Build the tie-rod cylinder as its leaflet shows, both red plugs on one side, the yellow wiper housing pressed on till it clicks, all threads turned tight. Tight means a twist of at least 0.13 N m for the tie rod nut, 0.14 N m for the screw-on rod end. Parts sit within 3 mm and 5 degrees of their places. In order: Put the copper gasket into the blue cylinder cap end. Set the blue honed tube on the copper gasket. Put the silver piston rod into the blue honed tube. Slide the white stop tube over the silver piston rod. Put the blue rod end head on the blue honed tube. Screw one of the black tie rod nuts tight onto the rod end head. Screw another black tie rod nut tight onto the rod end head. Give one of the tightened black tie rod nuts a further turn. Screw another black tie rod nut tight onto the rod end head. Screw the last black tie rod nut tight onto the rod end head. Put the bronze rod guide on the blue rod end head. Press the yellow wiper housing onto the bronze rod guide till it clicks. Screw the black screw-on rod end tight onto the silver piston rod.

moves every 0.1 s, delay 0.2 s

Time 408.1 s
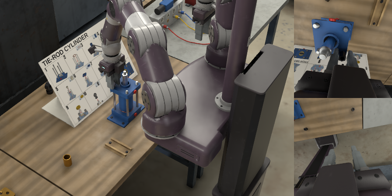C543 R557762625500600500558500581046e563645590 L469794584500600500437499422026e486681546

L500499499501444500500
L500499499501442500500
L500499498500442500500
L501499498500442499500
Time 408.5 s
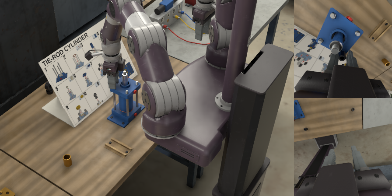C543 R557762625500600500558500581046e563645590 L469794584500600499478499402025e486681545

L501499499500442499500
L500499499500442500500
L500500499500442500500
L500500498500442500500
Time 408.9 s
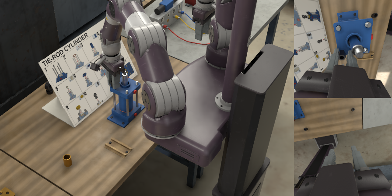C543 R557762625500600500558500581046e563645590 L469794584500600500569500428025e486681545

L500499499500442500500
L501499499500442500500
L501499499500442500500
L500499499500442499500
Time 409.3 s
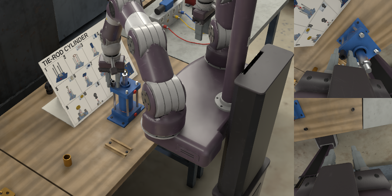C543 R557762625500600500558500581046e563645590 L469794584500600500600500506025e486681545

L500499498500442499500
L500499499501442500500
L501500499500442500500
L501499499500442500500
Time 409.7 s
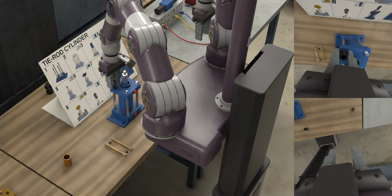C543 R557762625500600500558500581046e563645590 L469794584500600499559500581025e486682545

L500499499500442500500
L500499498500442500500
L500499498500442500500
L500499498500442500500
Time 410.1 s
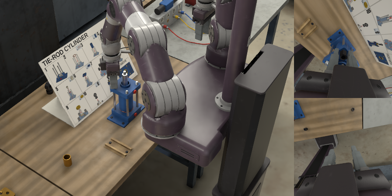C543 R557762625500600500558500581046e563645590 L469794584500600499476501597025e486682545

L500499499501442500500
L501499499501446500475
L501499499500466500500
L501499498499488500500
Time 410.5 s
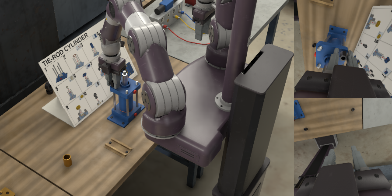C543 R557762625500600500558500581046e563645590 L469794584500600500410500544025e486682545

hold
L501499498500504500500
L501499498500525500500
L501499498500547500500
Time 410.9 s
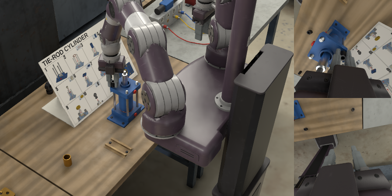C543 R557762625500600500558500581046e563645590 L469794584500600500401500515016e486682545

Re500500500 L502499498500556500500e499498503
L502499498500558501500
L502499498500559501500
L502499497500560500500
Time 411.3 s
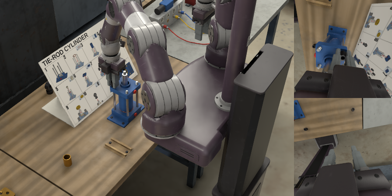C543 R557762625500600500558500581046e563645590 L468794584500600500424500565016e486681546

L502499497500559500500
L502499497500559500500
L502499497500559500500
L502499497500559500500
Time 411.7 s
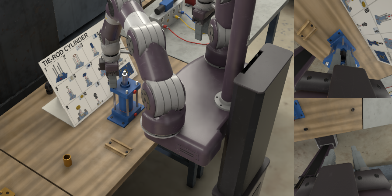C543 R557763626500600500558500581046e563645590 L468794585500600500502500600016e486681546

L502499497500559500500
L502499497500559500500
L502499497500559500500
L502499496500559500500
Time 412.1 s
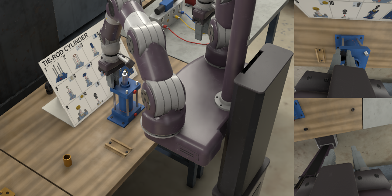C543 R557762626500600500558500581046e563645590 L468794585500600499578500563016e486681546

L502499496501559500500
L501499496500560500500
L501499496500560500500
L501499496500559500500
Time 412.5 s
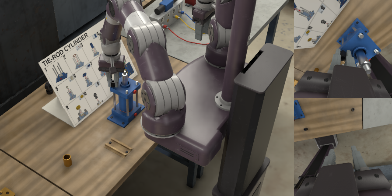C543 R557763626500600500558500581046e563645590 L469794585500600500598500481016e486681546

L501499497500558500500
L501499497500559500500
L501499497500559500500
L501499497500559500500
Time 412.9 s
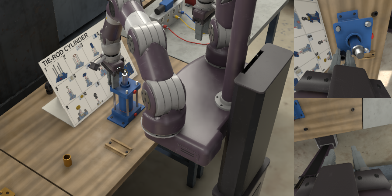C543 R557762626500600500558500581046e563645590 L469794585500600500558500418016e486681546

L501499497500559500500
L501499497500556500500
L501499497500535500500
L501499497500513500500
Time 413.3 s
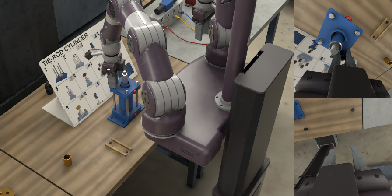C543 R557762625500600500558500581046e563645590 L469794585500600500464500407016e486681546

hold
hold
L501499497500500500510
L501499497500500500509
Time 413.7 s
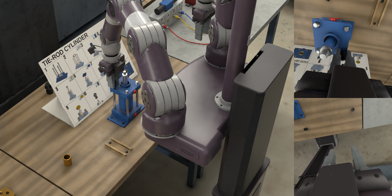C543 R557762625500600500558500581046e563645590 L469794584500600500437500422016e486681546

L500499499500497500500
L500499499500476500500
L500499499500454500500
L500499499500444500500
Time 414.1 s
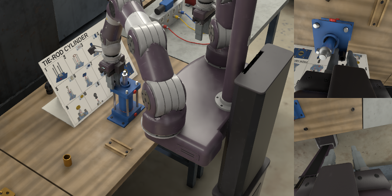C543 R557762625500600500558500581046e563645590 L469794584500600499438499422025e486682546

L500499499500442500500
L500499499500442500500
L500499499500442500500
L501500498500442500500
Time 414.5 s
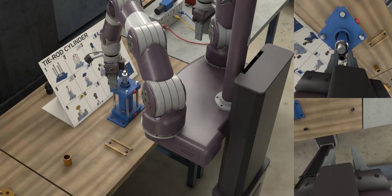C543 R557762625500600500558500581046e563645590 L469794584500600499511499401025e486682546

L501499498500442500500
L500499499500441500500
L500499499500442500500
L500499499500442500500
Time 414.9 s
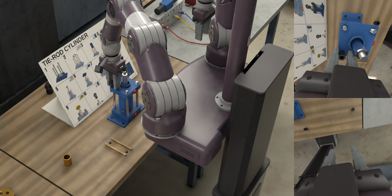C543 R557762625500600500558500581046e563645590 L469794584500600500583500444025e486682546

L501499499500442500500
L501500499500442500500
L500499498500442500500
L500499498500442500500
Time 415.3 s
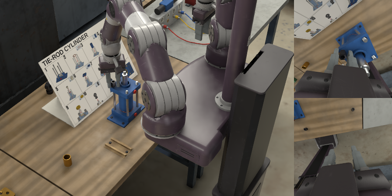C543 R557762625500600500558500581046e563645590 L469794584500600500596500528025e486682546

L500499500501442500500
L501499499500441500500
L500499499500442500500
L500499499501442500500
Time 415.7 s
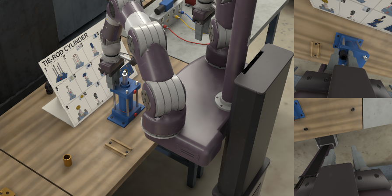C543 R557762625500600500558500581046e563645590 L469794584500600499550501586025e486682546

L500499498501442500500
L500499498500442500500
L500499498500442500500
L501499499500442500500
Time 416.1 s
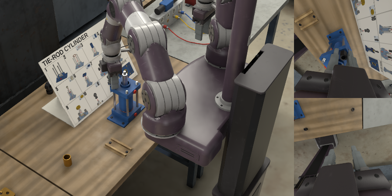C543 R557762625500600500558500581046e563645590 L469794584500600500456500590025e486682545

L501499499500445500475
L500499499501466500500
L501499499500488500500
hold
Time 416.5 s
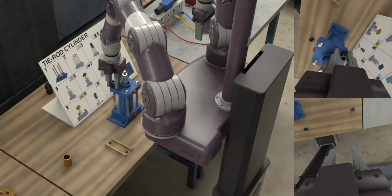C543 R557762625500600500558500581046e563645590 L469794584500600500403500526018e486682545

L502499498500504500500
L501499498500525500500
L502499498500547500500
L502499498500557500500
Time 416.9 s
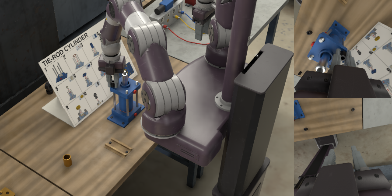C543 R557762625500600500558500581046e563645590 L468794584500600500401500517016e486682545

L502499498500559500500
L502499498500559500500
L502499498500559500500
L502499498500559500500
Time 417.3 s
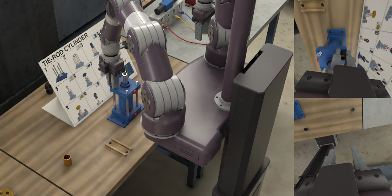C543 R557762625500600500558500581046e563645590 L468794584500600500432500573016e486682545

L503499497500560500500
L503499497500559500500
Re499500500 L503499497500559500500e499498503
L503499497500559500500
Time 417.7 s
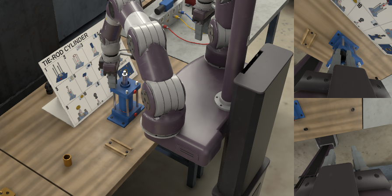C543 R557762625500600500558500581046e563645590 L468794585500600500513500599016e486682545

L502499496500559500500
L502499496500559500500
L502499496500559500500
L502499496500559500500
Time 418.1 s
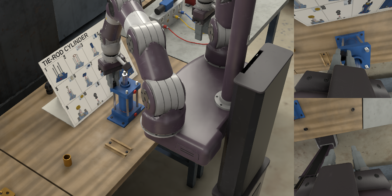C543 R557763625500600500558500581046e563645590 L468794585500600500589500545016e486681546

L502499496500559500500
L501499496500559500500
L501499496500559500500
L501499496500559500500
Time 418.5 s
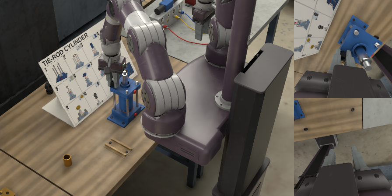C543 R557762626500600500558500581046e563645590 L469794585500600500592500460016e486681546

L501499496500559500500
L500499496500559500500
L500499497500559500500
L500499497500559500500
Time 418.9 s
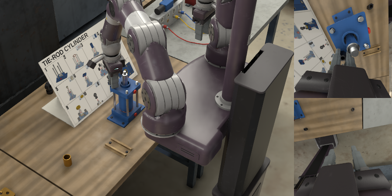C543 R557762625500600500558500581046e563645590 L469794585500600500529500404016e486682546

L500499497500555500500
L500499497500535500500
L500499498500513500500
hold
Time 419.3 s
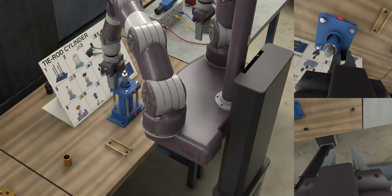C543 R557762625500600500558500581046e563645590 L469794584500600499446500416016e486682546

hold
L500499498500500500510
L500499498500500500509
hold
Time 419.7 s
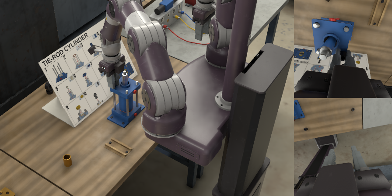C543 R557762625500600500558500581046e563645590 L469794584500600499437500422016e486682546

hold
L501499499501496500500
L501499499501476500500
L500499498500454500500
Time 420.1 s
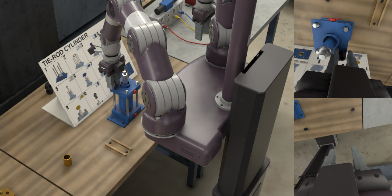C543 R557762625500600500558500581046e563645590 L469794584500600499438500422025e486682546

L500499498500444500500
L500500499500442500500
L500500499500442500500
L500499499500442500500
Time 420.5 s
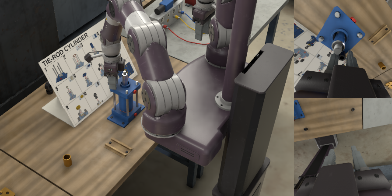C543 R557762625500600500558500581046e563645590 L469794584500600500489500401025e486681546

L501498498500441500500
L501499498500441499500
L500499499500442499500
L500499499500442500500
